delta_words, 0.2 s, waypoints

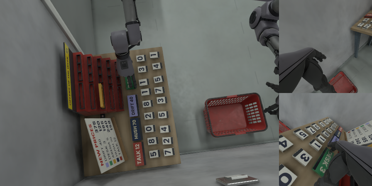R -53 1068 351, 0 100 10, 21 10 -97, 96, tips 15 -6 124, 28 128 112, 5 120 124, -11 33 67, -26 32 63. L 549 915 186, -6 98 18, 3 -18 98, 96, tips 15 12 123, 26 -105 124, 5 -106 125, -16 -106 122, -40 -102 103. Base. Camera 1101, 0 98 22, 100 0 0

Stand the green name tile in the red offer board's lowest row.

R left 12 down 3 near 20 tipnear 3 tipright 5t500500500i500500500m500507497r500500500l500500500 L left 1 near 1 B500500500
